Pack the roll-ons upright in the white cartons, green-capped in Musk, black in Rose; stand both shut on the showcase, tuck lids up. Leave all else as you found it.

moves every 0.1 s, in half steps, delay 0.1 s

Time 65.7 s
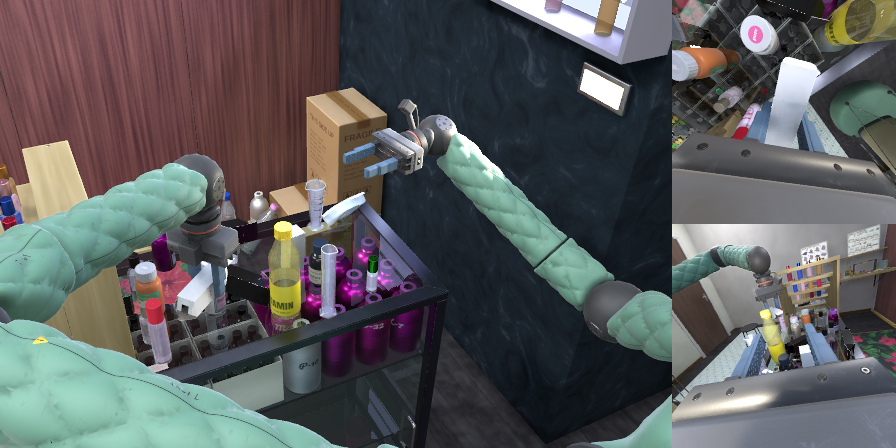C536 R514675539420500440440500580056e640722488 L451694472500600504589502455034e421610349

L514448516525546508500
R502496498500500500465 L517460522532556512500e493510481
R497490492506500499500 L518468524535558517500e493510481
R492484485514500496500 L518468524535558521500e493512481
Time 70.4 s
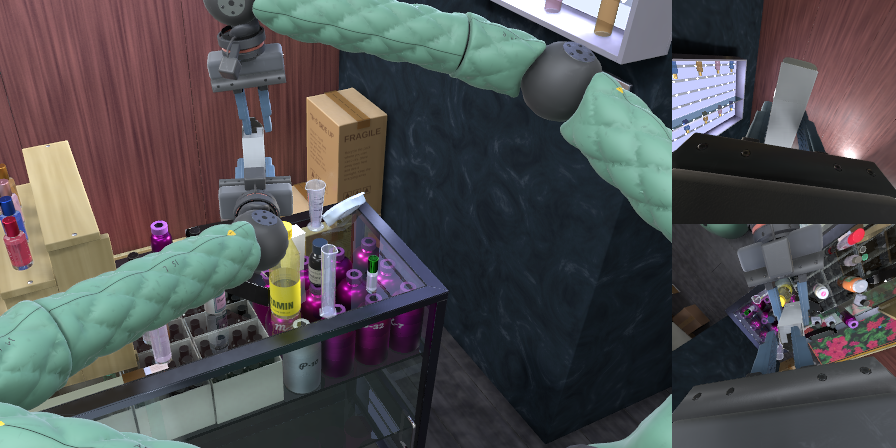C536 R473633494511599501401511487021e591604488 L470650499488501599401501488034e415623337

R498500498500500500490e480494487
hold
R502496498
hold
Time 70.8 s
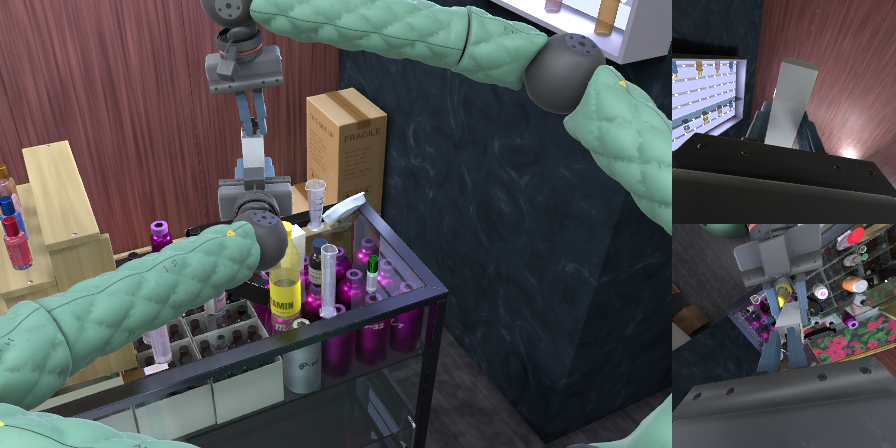C536 R472633494511599501401511487011e591602487 L470650498488501599401501488034e415623337

hold
R500496498e480500487
Re480494485
R499488496501500506500
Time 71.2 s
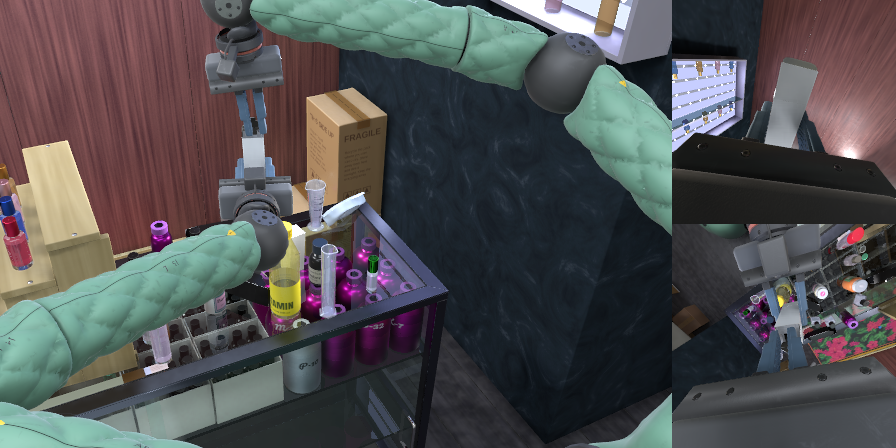C536 R472633494511599501401511487011e591600486 L470650499488501599401501488034e415624337

R502482498500500512500e502496500
R500480500498500514500e504494499
R498480502498500514535
hold
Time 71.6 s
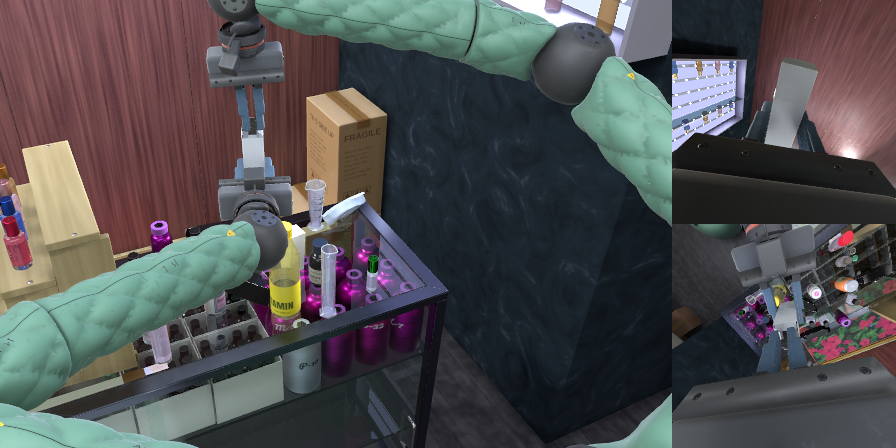C536 R471630494504600500401503487011e595597487 L470650498488501599401501488034e415623337

R500494498
hold
R502498498
R504508497
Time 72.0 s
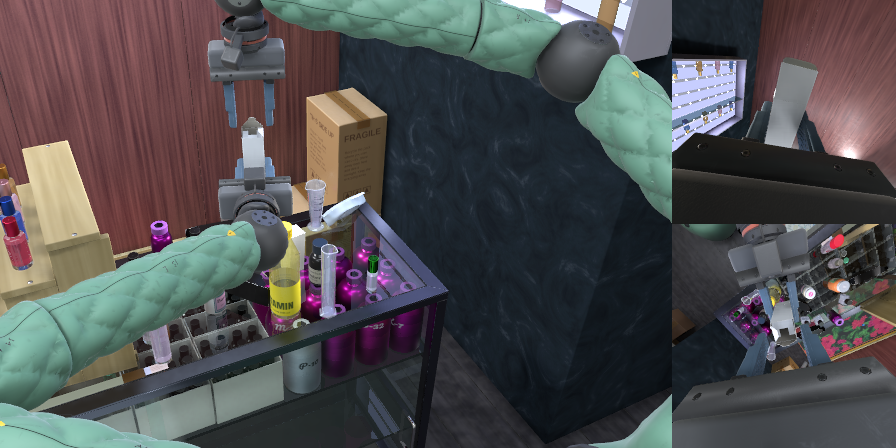C536 R470630494501600500401501487046e595597487 L470650498488501599401501488034e415624336

R506516497
R506514499
R504504499500500502461
hold
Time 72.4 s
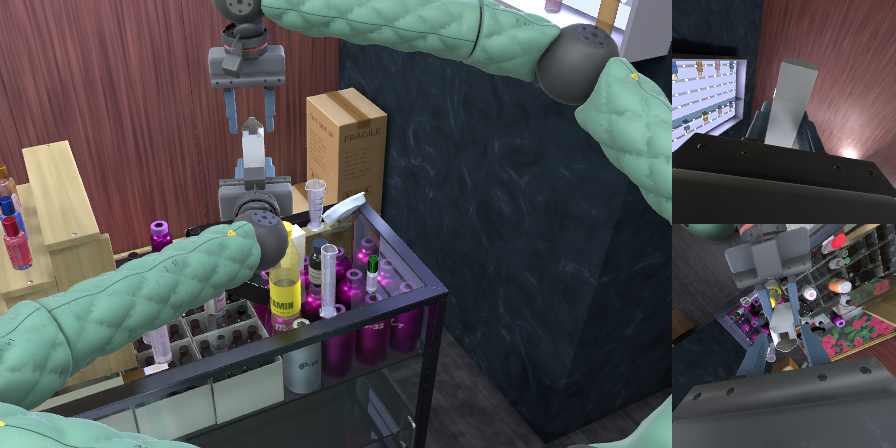C536 R470632494501600500401501487046e596599488 L470650498488501599401501488034e415623337

R504498499500500500500
hold
hold
hold
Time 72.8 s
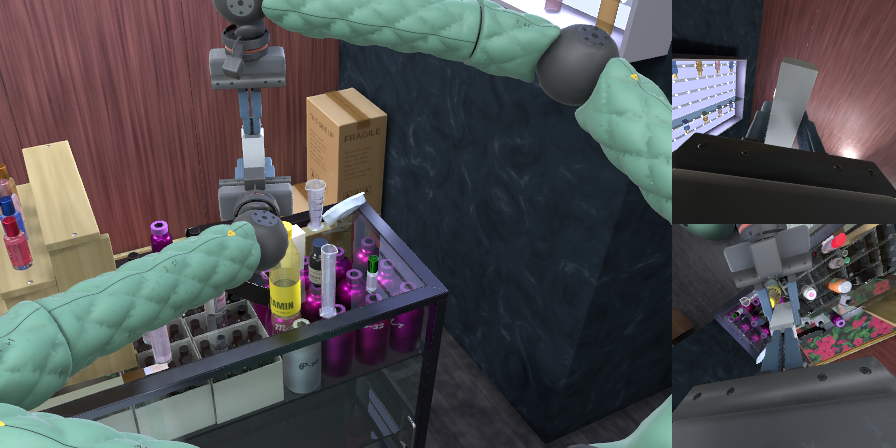C536 R470633494501600500401501487004e595599488 L470650498488501599401501488034e415624337

hold
R504498497
hold
R502490498
R502480500
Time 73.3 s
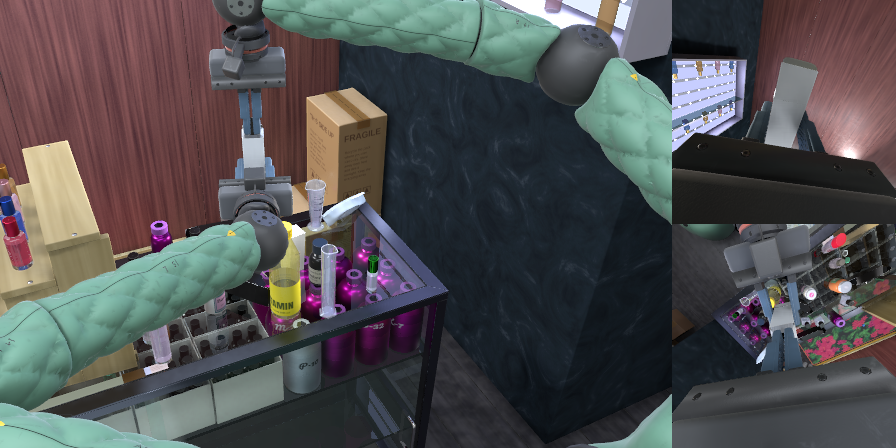C536 R470633494501600500401501487004e595599488 L470650498488501599401501488034e415624337

R504468499504500501500
R505462503508500501500
R502470516512500502500
R500488528516500502500e482492486
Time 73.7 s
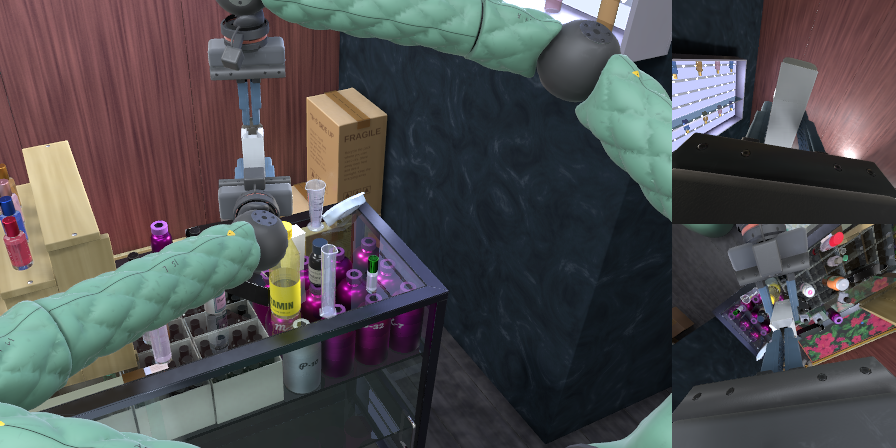C536 R470627495500600504401501487004e595595486 L470650498488501599401501488034e415623337

R499498536519500503500e486494490
R499498533519500503500
R499504522516500502500
R501514510512500500500
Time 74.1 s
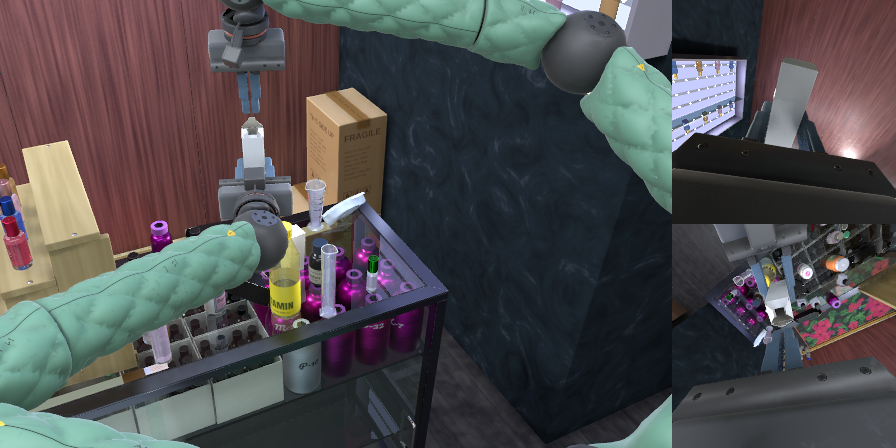C536 R469627502499599516401501487004e596593485 L470650498488501599401501488034e415624337

R504518499506500501500
R505514491
R507506479
R508500471
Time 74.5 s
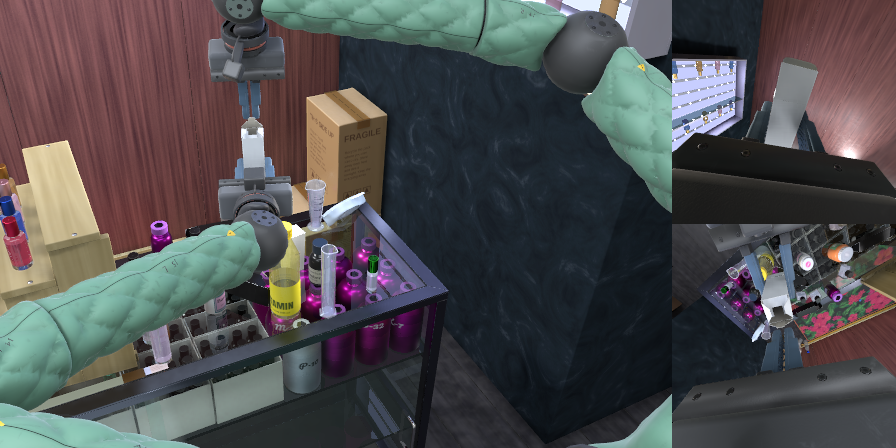C536 R469630502498598520401501487004e597594486 L470650498488501599401501488034e415623337

R507498467
R508500469e487504496
R505504479496500501500
R505508491490500499500
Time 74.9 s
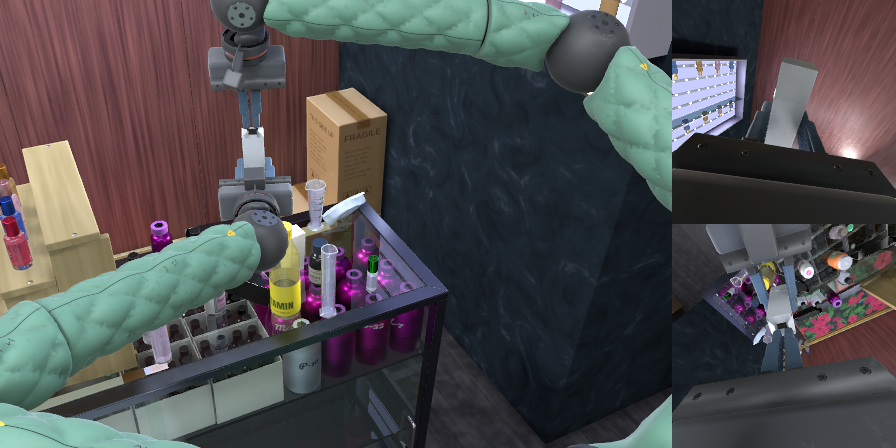C536 R470631495498598520401501487004e598593487 L470650498488501599401501488034e415623337

R504510499477500497500
R502504502471500496500
R502502500475500497500
R504498497484500498500
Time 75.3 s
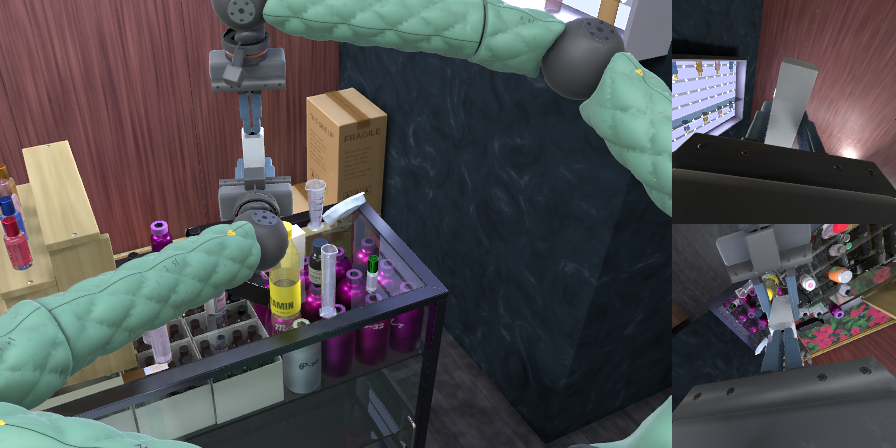C536 R470633495500600504401501487004e595599488 L470650499488501599401501488034e415623337

R505488495 L503494495502500502500
R506480497
R503474495
R503472493e480494485 L504496499500500498500
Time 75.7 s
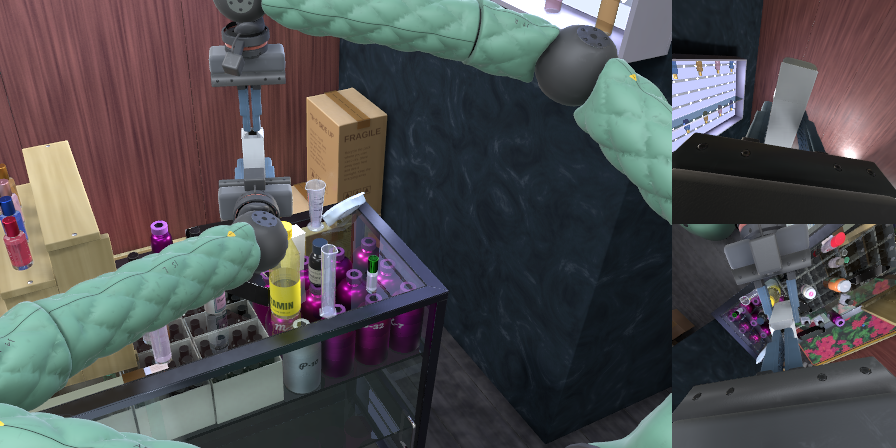C536 R470631495501600500401501487004e595599488 L470650498488500599401500488034e415624336

R503472493 L504496501501500492500
R503474493500500500540 L502496500502500484500
R503482495500500500540 L502498500503500467500
R504492497500500500540 L502496500505500451500
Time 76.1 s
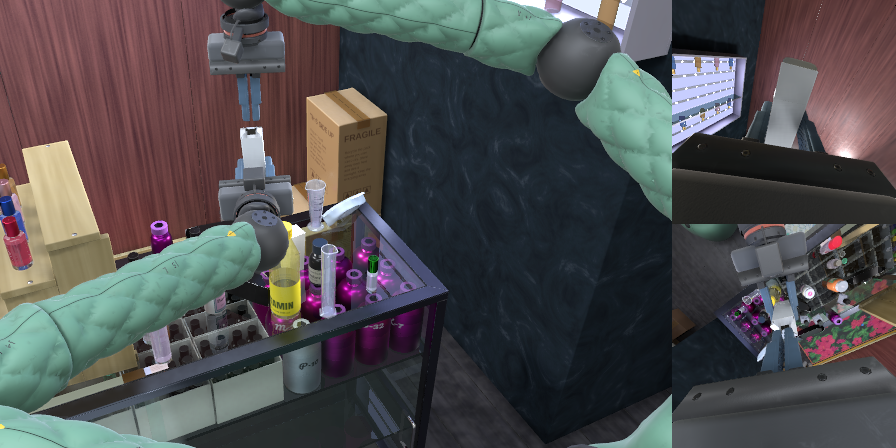C536 R470626494501600500401501487004e594596486 L470650498488501599401509488034e415626336

R504496499500500500536 L504498499509500436500
L504496499510500428500e494550503
L504498497509500422500
L504494497509500422500
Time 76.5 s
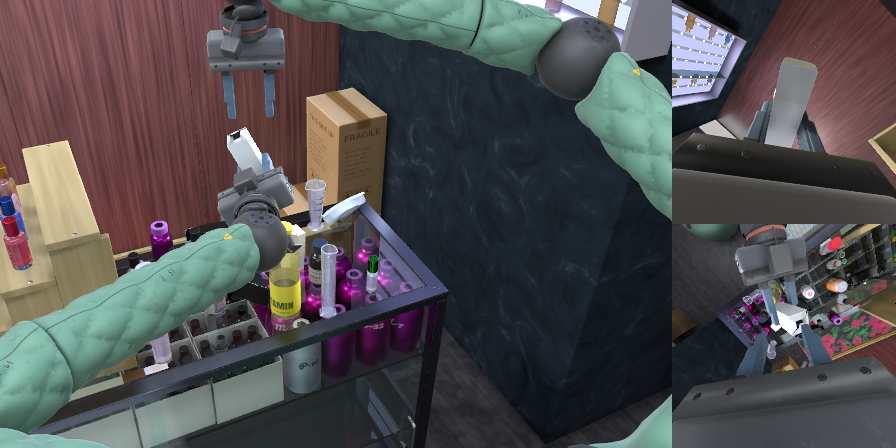C536 R470626494501600500401501487048e594596486 L470650499488500599417555490034e414635336

L504496497508500432500
L502496500508500444500e499534504
L502496500506500459500
L504494499505500475500
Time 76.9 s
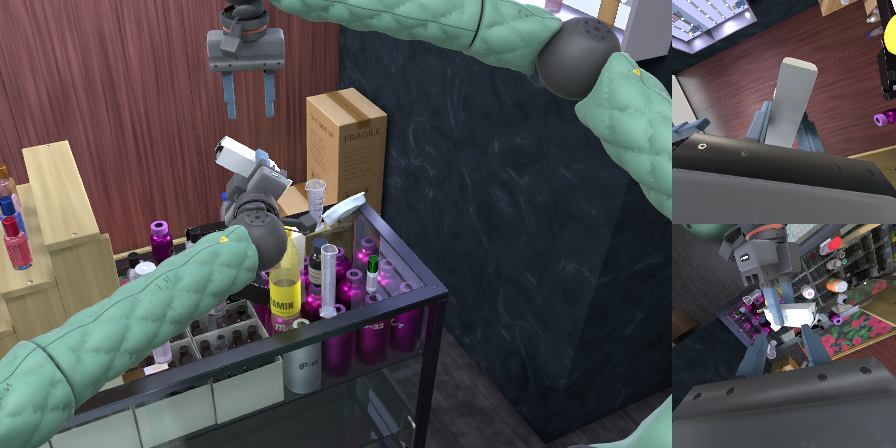C536 R470626494501600500401501487048e594596486 L470650498488500599451587494034e413642335

L504496499502500488500
hold
hold
R514498502 L504496499501500490500
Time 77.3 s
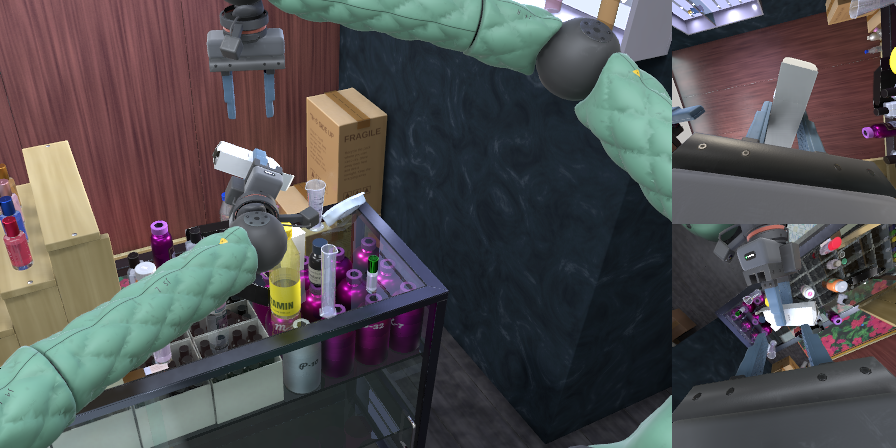C536 R470626494501600500401501487048e594596486 L470650498488500599458591495034e413643335

R527498506 L504496499501500478500
R550496513500502502500e529506520 L504496499504500459500
R569496518500506500500e548504527 L504496499508498440500
R590498523500516500500e568506535 L504496499510498426500
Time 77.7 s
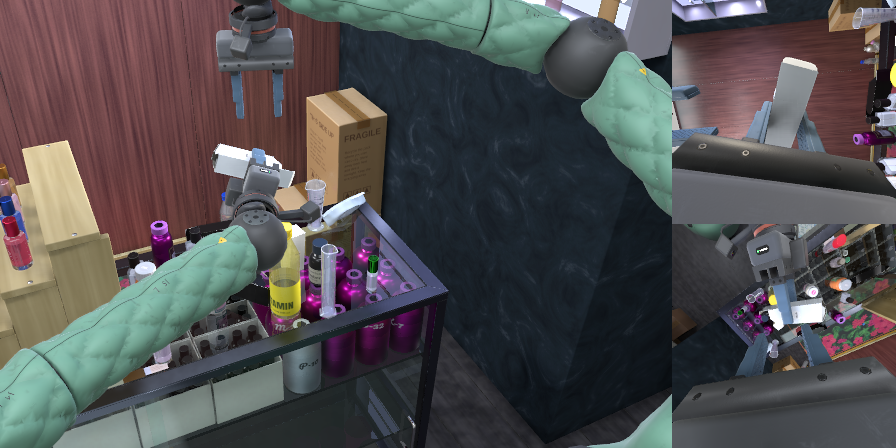C536 R477626496501600500401501488048e604595491 L470650499488500599480598497034e413648335

R603502528500530500500e582508537 L504496497510500418500
R612504532500544500500e592506533 L502498498512500411500
R616504532500556500500e597504529 L502496498511500409500
R615506530500564500500e596504525 L502496500512500411500
